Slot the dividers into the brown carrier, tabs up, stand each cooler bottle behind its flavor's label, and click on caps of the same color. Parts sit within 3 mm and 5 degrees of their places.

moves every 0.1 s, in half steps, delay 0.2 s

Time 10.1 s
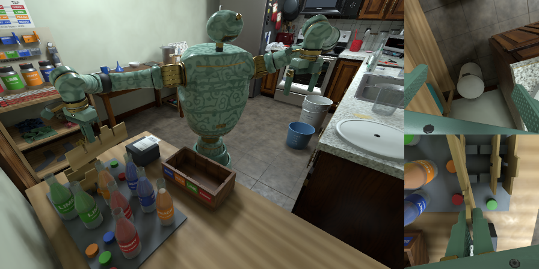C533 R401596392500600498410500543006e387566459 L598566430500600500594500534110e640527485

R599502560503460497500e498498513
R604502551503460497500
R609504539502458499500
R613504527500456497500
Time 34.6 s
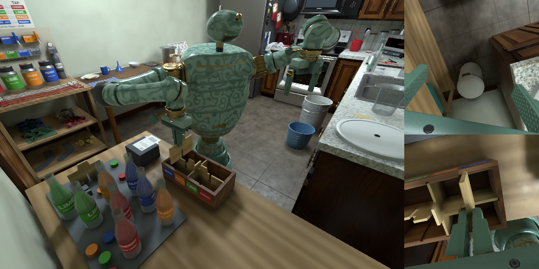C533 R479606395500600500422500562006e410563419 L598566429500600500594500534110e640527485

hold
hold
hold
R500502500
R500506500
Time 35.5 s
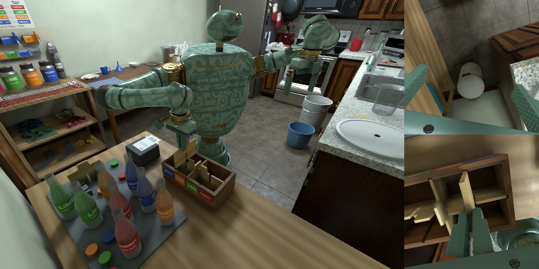C533 R482609395501600500422501562006e412565416 L598566430500600500594500534110e640527485

R500504500
R500502500
hold
hold
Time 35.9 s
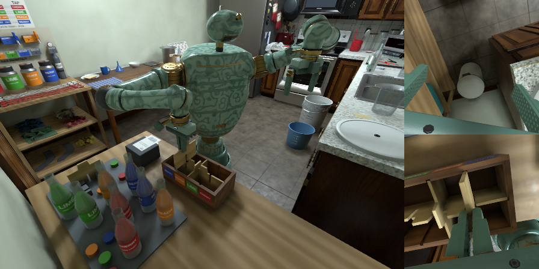C533 R481611395501600500422501562006e412566416 L598566430500600500594500534110e640527485

hold
R500512503
R500528503
R498546501
R500558500
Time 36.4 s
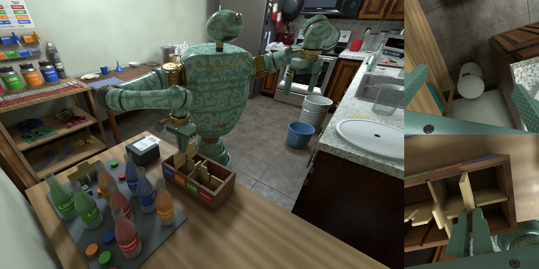C533 R482612395501600500422501562006e412566417 L598566430500600500594500534110e640527485

R500562500
R500556500
R498540501
R500524503
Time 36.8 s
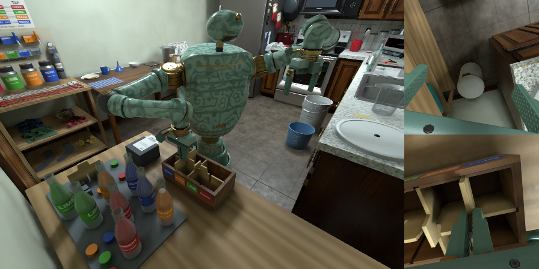C533 R482624395501600500422501562006e412571417 L598566430500600500594500534110e640527485

R501510502
R500502500
hold
hold
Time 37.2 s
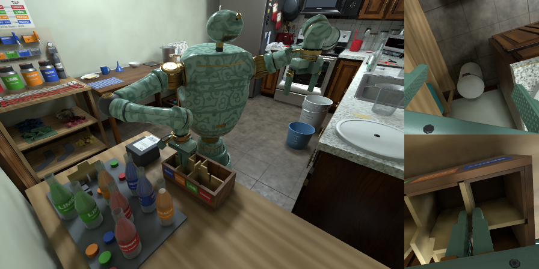C533 R482630395501600500422501562006e412573418 L598566430500600500594500534110e640527485

R500500500
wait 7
R500500500500500500521
hold
hold
hold
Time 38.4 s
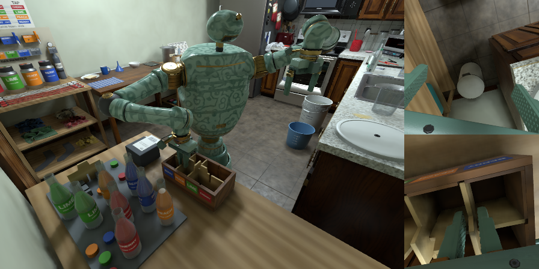C533 R482630395501600500422501562026e412573418 L598566430500600500594500534110e640527485

R500494503
R498484501
R497466500
R487438498
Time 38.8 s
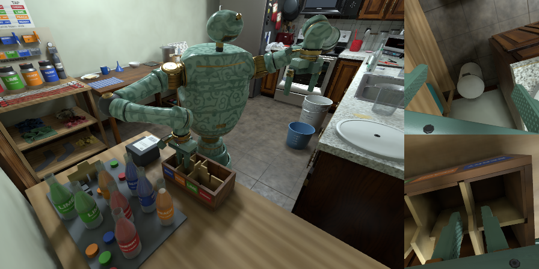C533 R482629395501600500422501562027e412573418 L598566430500600500594500534110e640527485

R470420499
R443426498
R418444496
R403464494
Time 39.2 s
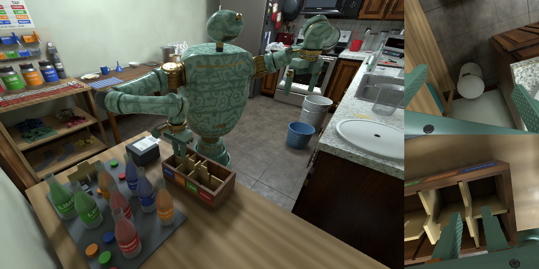C533 R475614394501600500422501562027e407566421 L598566430500600500594500534110e640527485

R396478492
R393490491
R393496491
R391502493500502503500
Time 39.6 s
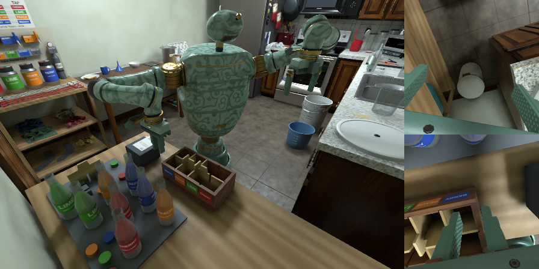C533 R453609393501600500422501562027e395562437 L598566430500600500594500534110e640527485

R393508494
R394510493
R396512492
R394512493500502500500e487496543
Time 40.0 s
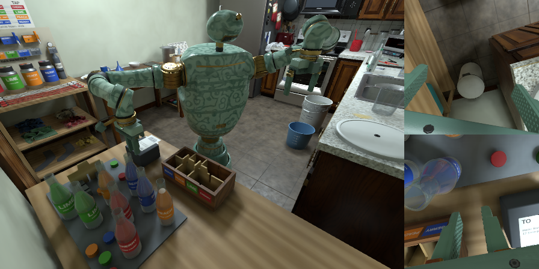C533 R433610391501600500422501563027e390560448 L598566430500600500594500534110e640527485

R394512493e490500537
R394512493
R394512493
R396512492
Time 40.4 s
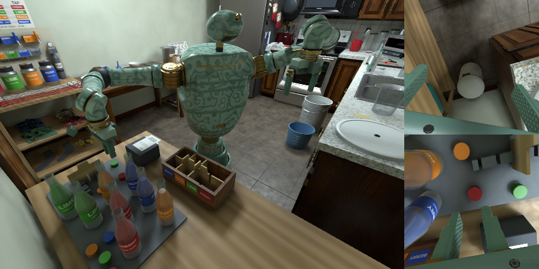C533 R408613389502600500423501563027e387559459 L598566430500600500594500534110e640527485

R399512492
R410510493498502501500
R427508494
R451504495
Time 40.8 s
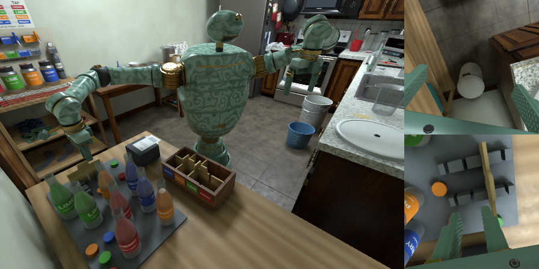C533 R389616387502600500423502563027e387558460 L598566430500600500594500534110e640527485

R471502496
R487500498
R497500500
hold
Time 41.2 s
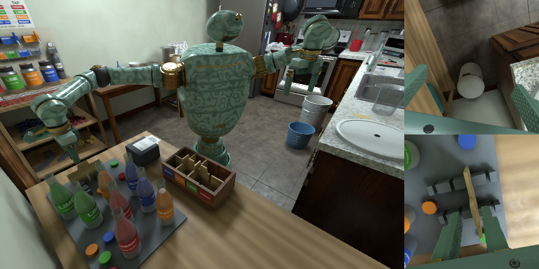C533 R379617386502600499423502564027e387558459 L598566430500600500594500534110e640527485

hold
R500514500
R500532500
R500552500
R500560500
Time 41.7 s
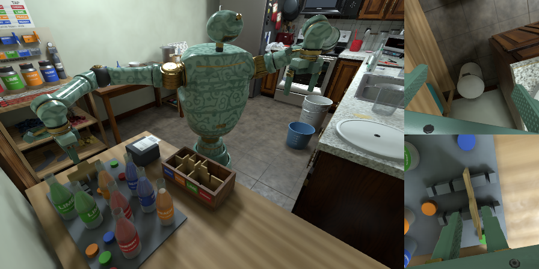C533 R379618386501600499423501564027e387558459 L598566430500600500594500534110e640527485

R501550502
R501532502
R501514502
Re498508501
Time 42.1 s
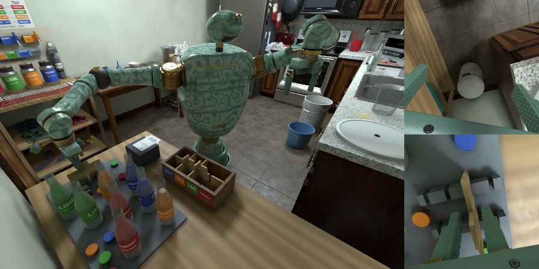C533 R379629386501600500423501564027e387559457 L598566430500600500594500534110e640527485

hold
R500498500500500500474
R498500501
hold
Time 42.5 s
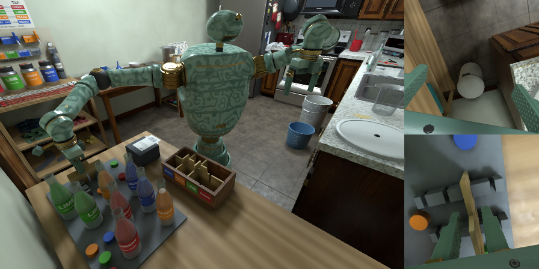C533 R379631386501600499423501564027e387560457 L598566430500600500594500534110e640527485

hold
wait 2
R500484500
R503464500
R520442504
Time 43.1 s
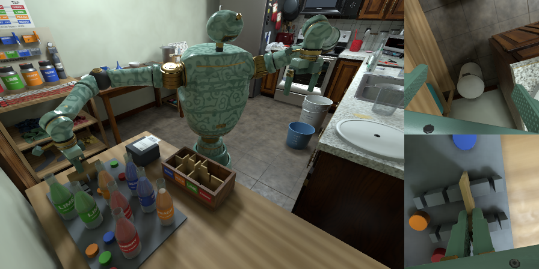C533 R379631386501600499423501564006e387560457 L598566430500600500594500534110e640527485

R542430509
R573438512
R592454519
R603466522e498500510
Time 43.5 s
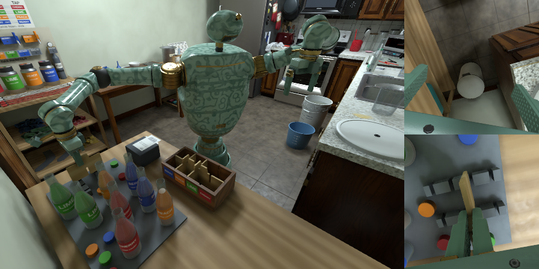C533 R383620387500600499423501564006e387558460 L597566430500600500594500534110e640527485

R606470523e500506500
R605470521502498499500
R605472521
R606472520
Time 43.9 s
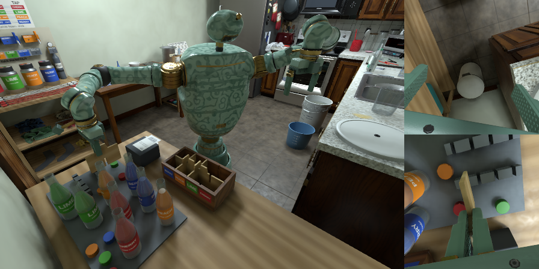C533 R404612391500600499423501564006e386558462 L598566430500600500594500534110e640527485

R608472519
R608472516
R610472514
R608472513
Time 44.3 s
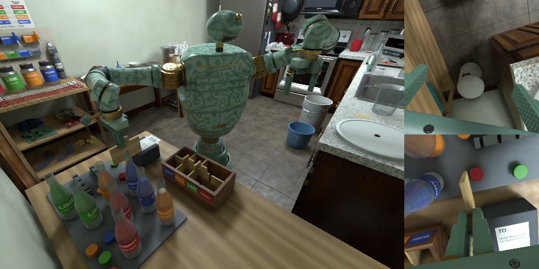C533 R428605396500600499423500564006e388559454 L598566430500600500594500534110e640527485

R608472510500498497500
R609474504
R609474502e554502406
R610472496
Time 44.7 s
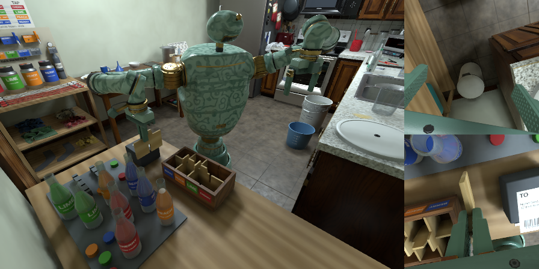C533 R451599398501600499422501563006e395561438 L598566430500600500594500534110e640527485

R607472490500498500500
R605474484
R603474476
R599476465
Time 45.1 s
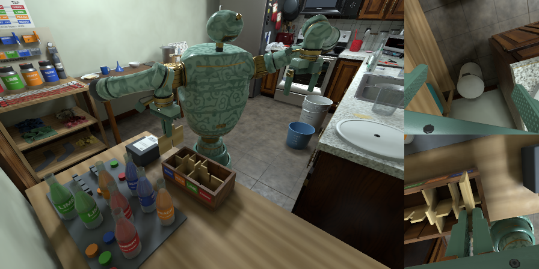C533 R471594397500600500422500563006e406561422 L598566430500600500594500534110e640527485

R596478452
R587482439
R575492431499498498500
R555530438
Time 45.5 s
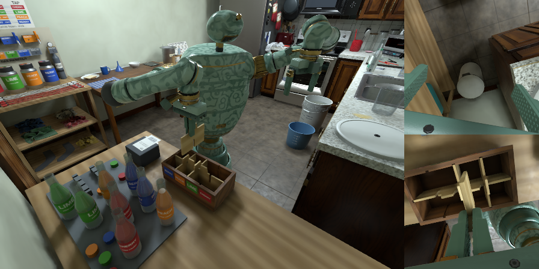C533 R495589388500600501422500562006e431557405 L598566430500600500594500534110e640527485

R535568452
R518582472
R505576488
R499556498
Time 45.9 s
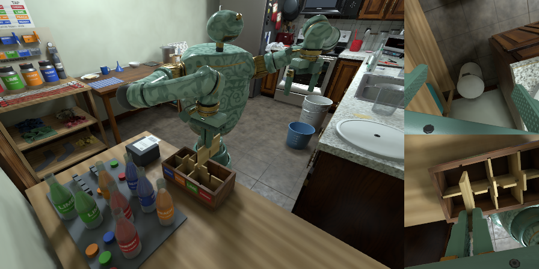C533 R505595377500600501421500562006e439559401 L598566430500600500594500534110e640527485

R498536501
R498516501
hold
hold
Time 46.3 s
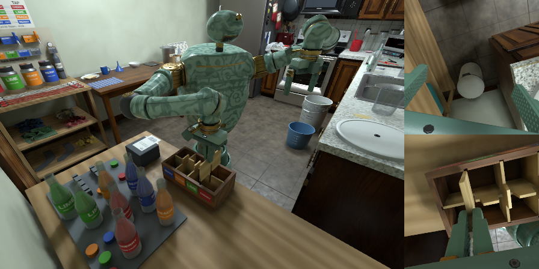C533 R506607376501600500421501562006e439567401 L598566430500600500594500534110e640527485

hold
R500502500
R500508500
R498510501
R498510501
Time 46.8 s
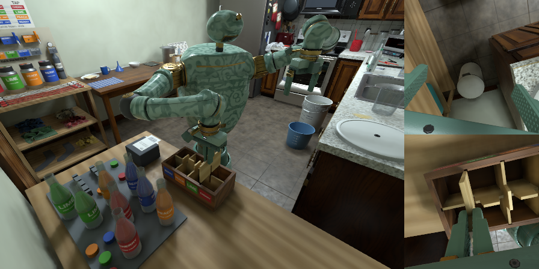C533 R506608375501600500421501562006e439567401 L598566430500600500594500534110e640527485

R498508501
R500506500
R501504502
hold
